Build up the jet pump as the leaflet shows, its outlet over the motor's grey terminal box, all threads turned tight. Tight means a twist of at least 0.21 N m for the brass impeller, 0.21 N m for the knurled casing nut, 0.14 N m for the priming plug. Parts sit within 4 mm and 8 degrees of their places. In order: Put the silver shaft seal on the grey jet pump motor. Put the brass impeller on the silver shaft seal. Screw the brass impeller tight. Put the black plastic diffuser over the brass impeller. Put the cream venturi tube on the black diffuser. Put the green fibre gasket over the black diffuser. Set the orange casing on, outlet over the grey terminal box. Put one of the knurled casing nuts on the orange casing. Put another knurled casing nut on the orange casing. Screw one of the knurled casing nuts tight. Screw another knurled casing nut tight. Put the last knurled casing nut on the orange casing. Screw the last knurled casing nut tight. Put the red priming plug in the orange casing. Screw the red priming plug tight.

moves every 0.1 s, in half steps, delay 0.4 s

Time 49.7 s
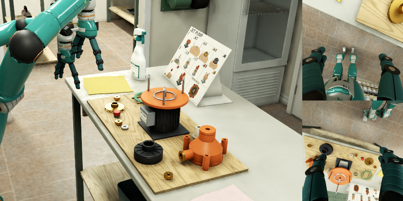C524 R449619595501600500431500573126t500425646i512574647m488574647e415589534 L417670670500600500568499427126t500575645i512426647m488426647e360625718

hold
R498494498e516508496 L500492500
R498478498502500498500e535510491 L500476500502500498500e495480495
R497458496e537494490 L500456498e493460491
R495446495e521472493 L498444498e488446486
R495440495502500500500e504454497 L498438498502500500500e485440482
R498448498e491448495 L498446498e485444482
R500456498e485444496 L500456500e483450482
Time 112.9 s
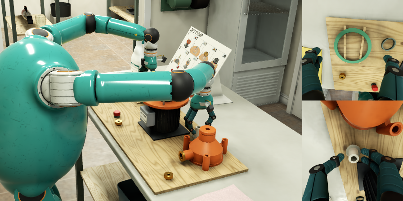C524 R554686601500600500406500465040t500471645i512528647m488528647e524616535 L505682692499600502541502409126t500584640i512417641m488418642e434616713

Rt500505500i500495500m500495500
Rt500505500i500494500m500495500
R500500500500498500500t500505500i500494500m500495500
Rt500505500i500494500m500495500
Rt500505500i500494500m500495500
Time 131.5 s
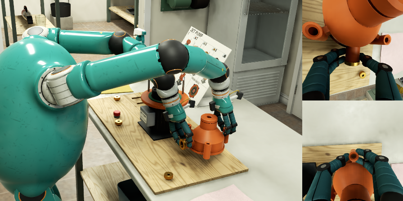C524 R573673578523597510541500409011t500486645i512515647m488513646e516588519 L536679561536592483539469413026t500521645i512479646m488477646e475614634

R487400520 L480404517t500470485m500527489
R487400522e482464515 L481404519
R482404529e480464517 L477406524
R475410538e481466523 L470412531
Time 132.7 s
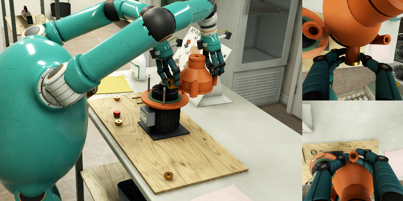C524 R559625598523597510541500409011t500486645i512515647m488513646e506568529 L522631581537592484539469413026t500521645i512479646m488477646e468587657

R451494574e484492557 L444498569e454500572
R457502565e488498552 L449506560e459506563
R471512547e492502538 L462514542e470510545
R484518529e497504523 L475522524e484512527
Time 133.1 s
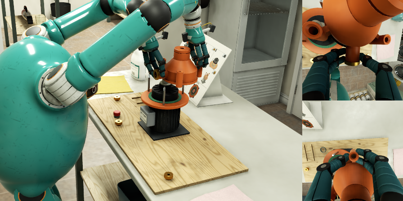C524 R548624615523597510541500409011t500486645i512515647m488513646e504565541 L511630597537592484539469413026t500521645i512479646m488477646e461586676

R496516511e502504510 L487520508e494510513
R500512502e502504502 L492514499e501508506
R502502500e502502500 L493504497e500502500
Rt500530482i500473486e500500498
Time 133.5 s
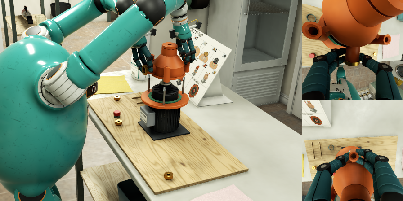C524 R538626628523597510542499409011t500486645i512515647m488513646e501564552 L501632611537592484539469413026t500521645i512479646m488477646e452587689

hold
L495498497
hold
hold
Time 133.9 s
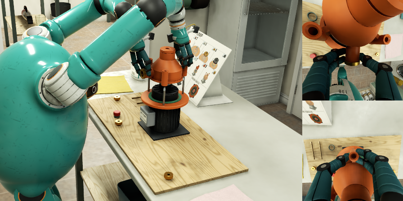C524 R537630630523597510542500409011t500486645i512515647m488513646e502566553 L500636612536592484539469413026t500521645i512479646m488477646e452589691

R504492501503500495500 L497498496500498498500
R503496504503498495500 L497504496
R502500502501498496500 L495508497500498498500
R504506501 L496510499
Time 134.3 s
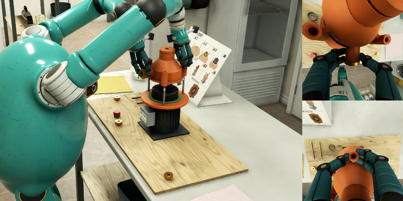C524 R537630630523597510542500409011t500486645i512515647m488513646e502566553 L500636612536592484539469413026t500521645i512479646m488477646e451589691

R504508501 L496510499
R502508500 L495512497
R502508500 L495514497
R502508500 L495512497
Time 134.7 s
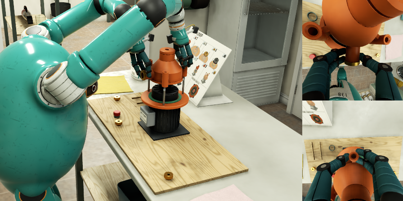C524 R537631630524596511543500410011t500486645i512515647m488513646e502566553 L500638612537591485540469414026t500521645i512479646m488477646e452589691

R502502500 L495506497m500528488
R502496500
hold
hold
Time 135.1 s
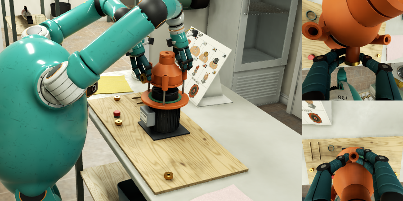C524 R537634630524596511543499410011t500486645i512515647m488513646e503567553 L501641612538591485540469414026t500521645i512479646m488477646e452591691

R502504500 L495508497
R502516500 L495520497
R502526500e505506505 L496530499
R504526499e503504506 L496530499e509516503
R502526500e505508505 L496532499e506514501
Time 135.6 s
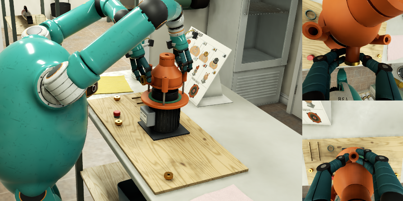C524 R537636630524596511543499410011t500486645i512515647m488513646e503567553 L501643612538591485540469414026t500521645i512479646m488477646e452592692

R502520500e503506504 L495526497e504512499
R500516500e503506504 L495522497e504512499
R502516500e505508503 L495522497e504512499
R502510500i500472485m500480491e502504502 L496514499e502508500
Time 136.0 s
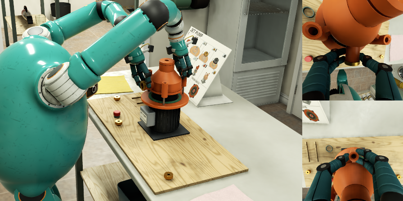C524 R537643630524596511543499410011t500486645i512515647m488513646e504569554 L501649612537591484540469414026t500521645i512479646m488477646e454596692

R502504502e500502502 L496508499e502504500
R500502502e500502502 L495506497e502504500
R502500500e500500502 Le502504498
L496506499
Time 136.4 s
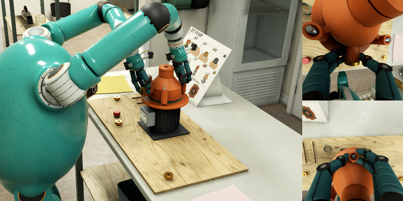C524 R537648630524596511542499409011t500486645i512515647m488513646e505571555 L501655612538591484540469414026t500521645i512479646m488477646e455599693

hold
hold
R504506499t500516493i500485494m500489496 L498512498t500484494i500513496m500515495
R504506499502502500500t500499500i500499500m500499500 L496512499500502502500t500499500i500500501m500501500
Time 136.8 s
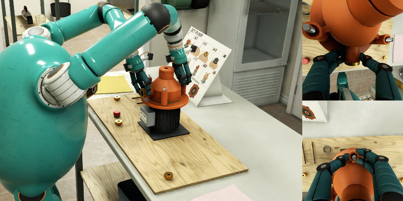C524 R537649630525596511543500409011t500486645i512515647m488513646e505571555 L501656612538591484540468414026t500521645i512479646m488478646e455599693

Rt500498500i500501500m500501500 Lt500502500i500499500m500499500
R504506499500502500500t500497500i500502500m500503500 L498512498502502502500t500502500i500497500m500497500
R502504500500502500500t500497500i500504500m500504500 Lt500503500i500496500m500496500
R500498500500502500500t500493500i500508500m500508500 L500498500t500507500i500492500m500492500
R500478500t500483500i500515500m500518500 L498476500500502500500t500511500i500490500m500491500
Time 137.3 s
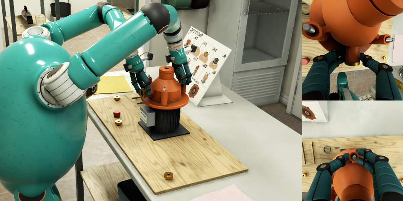C524 R537649630525596512542500409013t500485645i512516647m488514646e505571555 L500656612539591484539468414028t500522645i512479646m488477646e455599693

R500456498i500514499m500516500 L498456500t500508500
R500442498m500511500 L500442500
R499438496498502502500t500496500i500505500 L497442505501498504500
R502432484499504504500e485476482 L474470530502498510500
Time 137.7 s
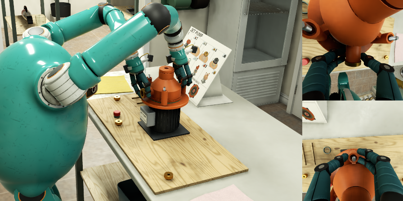C524 R538650630525596512541500409022t500480645i512520647m488519646e505571555 L500657612538591485539469413036t500527645i512474646m488473646e455600692

R504432463497504507500 L449504562504496514500e454492543
R506474430497502509500 L431532581504496516500e438506560
R509524400497502509500 L426548586504496516500
R513558385495504509500 L428558588507496517500
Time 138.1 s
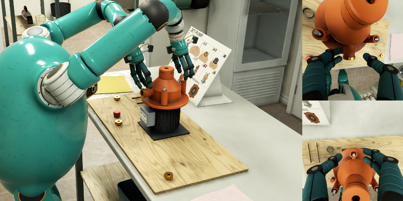C524 R538639630524596511540500408051t500465645i512533646m488534646e504568554 L500646612537592484539470413051t500534645i512467646m488466646e453594692

R513562385495504509500 L433558593507496517500
R509564387497504509500e508518410 L444558600507496517500
R503564388497504507500e503520413 L453558604504494516500
R497564389497504507500e499524413 L468558608506494515500
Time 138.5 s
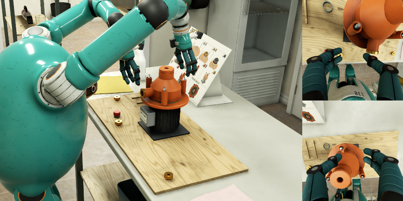C524 R539634616519598509538501408052t500465645i512534647m488534646e504565541 L487652628528595488544476413051t500535645i512466646m488466646e441596704

R489566388495504509500e495528414 L479558612506496515500
R477566392495502509500e490534410 L487556613506496515500
R466566394497502509500e488546407 L491556611506496515500
R460564397497504507500e481554402 L492546594506496513500
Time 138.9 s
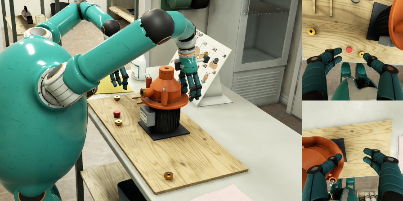C524 R541648591514599507536501407052t500465645i512534647m488534646e506570521 L474664650516598493549485414051t500535645i512466646m488466646e423602716

R456562397495504507500e474554407 L493534574505496509500
R454566398495504509500e468562412 L495524547
R457560401497504509500 L498512527502500502500
R463552417497502507500 L500506510502500502500
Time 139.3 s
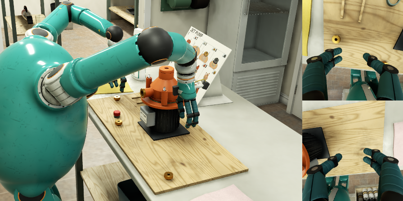C524 R536663568508600504534501406052t500465645i512534647m488534646e504578501 L471677674505600497553495415051t500535645i512466646m488466646e409607721

R472538435497502505500
R481526458
R490516477
R497506490
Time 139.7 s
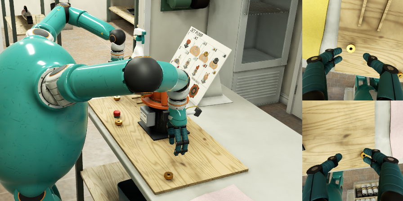C524 R526677546503600502531501405052t500465645i512534647m488534646e497590482 L469683685500600499554499416051t500535645i512466646m488466646e405608722

hold
hold
hold
R500512500t500505500i500495500m500495500 L500514500t500495500i500505500m500505500
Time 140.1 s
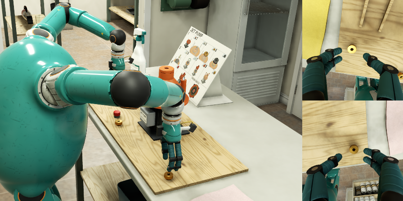C524 R521683536501600501530500405052t500465645i512534647m488534646e491594475 L469683686500600500554500416051t500535645i512466646m488466646e405608722

R500528500 L498530498
R500540500i500495500 L498544498
R502544500t500501500i500499500m500499500 L500548498t500497500
R502538500t500509498i500493498m500494499e515514508 L500544500t500487497i500510498m500510498e512514498
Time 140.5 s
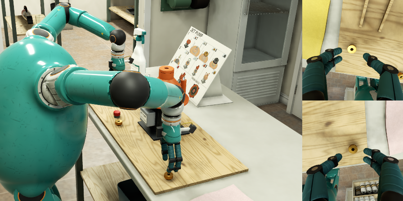C524 R521683535501600500530500405052t500465645i512534647m488534646e490595474 L470683686500600500554500416051t500534645i512466646m488466646e405608722

R500528498t500502500i500498500m500498500 L500532500t500495499i500504499m500504499
R500516498t500508498i500493498m500494499 L500516500t500487497i500511498m500511498
R500506500500500502500t500497501i500501501m500501501 Lt500506501i500496501m500497501
Rm500501501 Lt500507502
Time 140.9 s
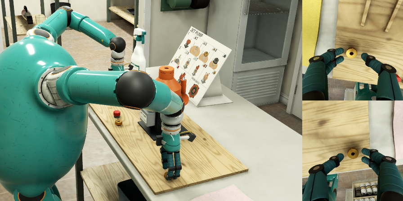C524 R521692535500600500530500404043t500470645i512530647m488530646e494595477 L469693685500600500554500416041t500529645i512471646m488471646e407612722

Lt500510503i500493502
Rt500503500i500496500m500496500 Lt500498501i500502501m500502501
Rt500511500i500488500m500488500 L498500500t500492501i500507501m500507501
Rt500512500i500488500m500488500 L500500500500498500500t500488496i500509498m500509498
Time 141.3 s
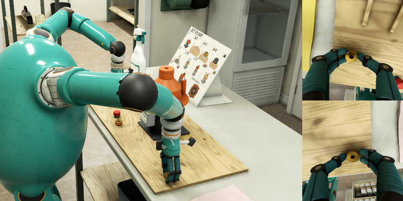C524 R521694535500600500530500404034t500474645i512526646m488526646e495597477 L469696685500600500554500416028t500522644i512478645m488478645e408613722

Rt500503499i500497499m500497499 Lt500474489i500520493m500519493
R500500500500498498500t500512495i500490496m500491496 L500500500500498502500t500468483i500525489m500525489
Rt500524488i500481491m500483492 Lt500472485
R500500500500498500500t500530484i500475489m500477490 L500496500500498500500t500473486i500524490
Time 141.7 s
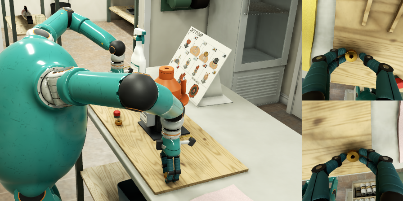C524 R521694535500600500530500404026t500478645i512521647m488521647e495597477 L469695685501600500554500416028t500524646i512478647m488479647e408613722

L500480500
R500496500t500528485i500475489m500477490 L500460500500496500500
R500482502 L500442500500486500500
R503466506 L500428498500474500500
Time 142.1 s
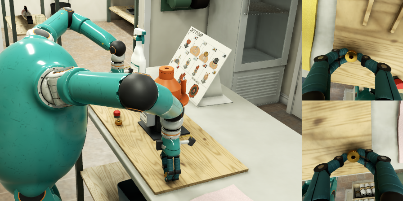C524 R522695535501600500531500405019t500482644i512518646m488517645e495597477 L469695685499600500556500417018t500517643i512481645m488482645e408613722

R515456520 L500404498500458500500
R528454540 L505384495500444500500
R546448564 L517380477500432500500e512452488
R557444580 L532392455498428500500e540456484
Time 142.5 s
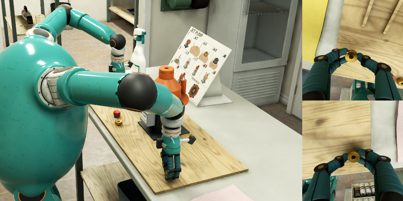C524 R522692535500600500531500405018t500483644i512518646m488517645e495597477 L469686685500600500562500422018t500517643i512481645m488482645e406610722

R564442589 L550416430500430502500e577464476
R565440591500502500500 L563438411500432502500
R563440592 L568450403500434500500
R561440592e536478590 L568454401500436500500
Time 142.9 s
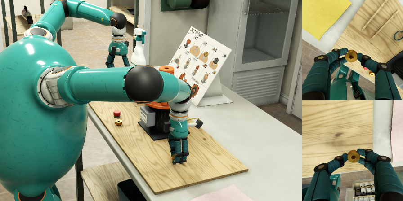C524 R529681546500600500531500405018t500483644i512518646m488517645e499594482 L471662682501600500589500455018t500517643i512481645m488482645e405601720

R549438594e529474595 L568456401500436500500
R535434600e522478594 L570456400500436500500
R514436603500502498500e516480591 L568458403500436498500
R494436604e507478588 L566460405500438498500
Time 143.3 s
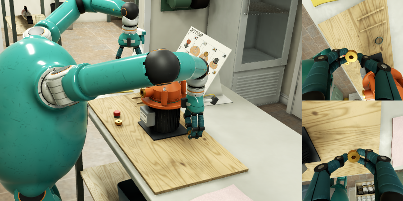C524 R543668565500600500530500405018t500483644i512518646m488517645e509589500 L484648663500600500600500504018t500517643i512481645m488482645e425594713

R478438605e499476587 L556472419500444498500
R467438604e493474586 L543482437500454498500
R461442603500502500500e489478587 L523502466500470498500
R461444603e483482590 L507514491500484500500
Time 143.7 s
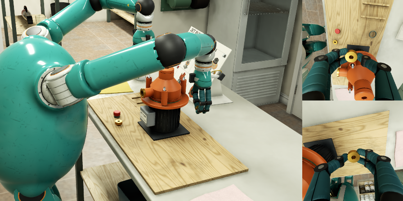C524 R549654587500600500530500404018t500483644i512518646m488517645e514584520 L499639641499600500587500549018t500517643i512481645m488482645e445587697

R461440605e476482593 L500506500500494498500
R462452599e474490593
R471488573
R483512547
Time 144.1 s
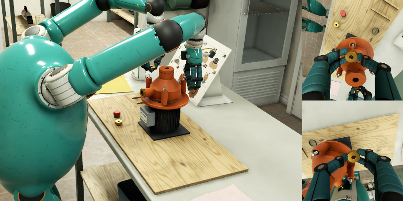C524 R542642609500600500529500404018t500483644i512518646m488517645e514579539 L507638630499600500569500572018t500517643i512481645m488482645e455584684

R493526521502502500500
R499520506
R500510498
R500504498
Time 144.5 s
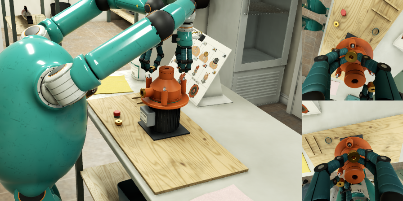C524 R535634628500600500529500404018t500483644i512518646m488517645e509577557 L506638630500600500568500573018t500517643i512481645m488482645e454584684

hold
R502500500
hold
Ri500474489
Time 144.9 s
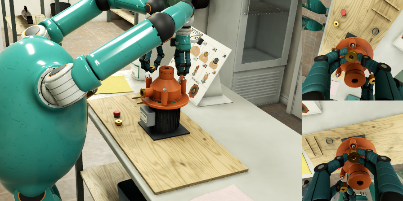C524 R534638629500600500528500404018t500483644i512518646m488517645e509579559 L507638630500600500568500573018t500517643i512481645m488482645e454584684

R502500500 L498500502
R515504504 L492504511
R525510506 L485510519
R521516505 L488514516
R509516503 L493516507
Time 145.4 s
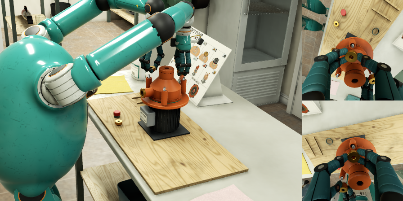C524 R535638629500600500528500404018t500483644i512518646m488517645e509579559 L507638630500600500568500573018t500517643i512481645m488482645e454584684

R502510500 L498516500
L500516500t500474487i500524489
hold
L500504502
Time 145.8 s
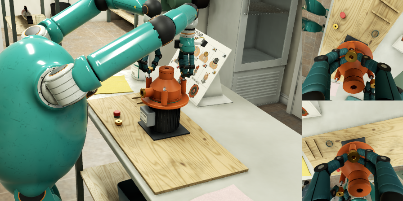C524 R539641630500600500528500404018t500483644i512518646m488517645e510582561 L504640633500600500568500573018t500517643i512481645m488482645e452584687

hold
hold
Rt500521491i500480492m500483494 Lt500480491i500519493m500518493
R502502500500502500500t500508498i500493498m500494499 L500502500500502500500t500493497i500507498m500506498
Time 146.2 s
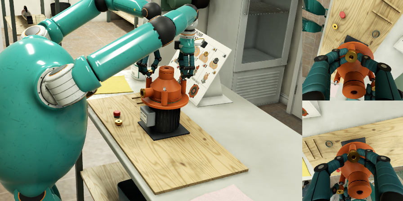C524 R539641630500600500528500404018t500483644i512518646m488517645e510582561 L504643633500600500568500573018t500517643i512481645m488482645e453586688

Rt500499500i500501500m500501500 L500502500500504500500t500501500i500499500m500499500
R502504502498500502500t500498500i500502500m500502500 L500502502498500500500t500502500i500498500m500498500
R502506502496478511500t500497500i500503500m500503500 L498502502493476493500t500502500i500497500m500497500
R503506504493450519500t500497500i500503500m500503500 L496504503485450484500t500502500i500497500m500497500
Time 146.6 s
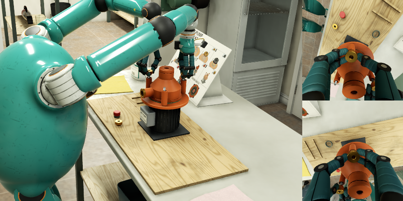C524 R539641630500600500528500404018t500482644i512518646m488517645e510582561 L504643633500600500568500573018t500517643i512481645m488482645e453586688

R503502504496420525500i500503500m500503500 L497502505481430483500
R500502502502400528500e493540550 L497502505478420487500i500499500
R500500500509390521500t500500499 L496500501481414495500
R500500498516386514500t500499500i500502500m500502500 L498500500484414504500e484480502
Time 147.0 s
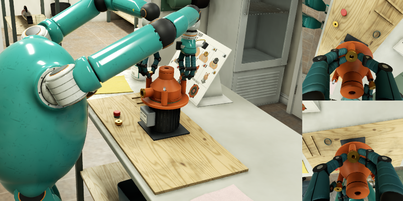C524 R539642630495600498538500408025t500479644i512521646m488520646e511584563 L504643633504600497560500580025t500520644i512479646m488479645e451586689

R499500496520386511500t500498501 L500500498487424508500m500501500
R499500496520386511500t500497501m500502500 L500500498489438508500
R500500500520386509500i500501500m500502501e502504500 L500498500494464503500t500501500m500501500
R502500500520386509500 Lt500503500i500499500m500499500
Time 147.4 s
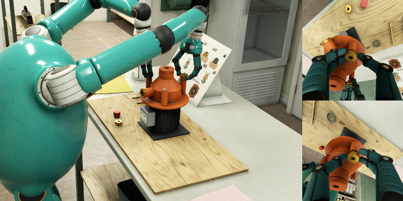C524 R539642631483598492590512457029t500477644i512523646m488522646e510592572 L503644634516598489505510599027t500521644i512477646m488477645e444584696

R502500500520384511500t500499500 L498500502500498500500t500503501i500498500m500498501
R502502498520384511500 L500502500t500503501m500497501
R502502498520386511500e504504497 Lt500503501i500498501
R502500500520386511500
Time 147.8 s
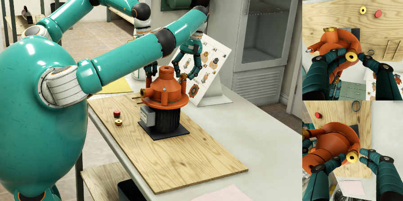C524 R539642630483598492589519541033t500475645i512525647m488525646e511594571 L503644633516598489468516593027t500522644i512477646m488478645e443581695

R502500502520386511500
R500500500520386511500
R502500500522386511500e500504500
R502502500522386511500
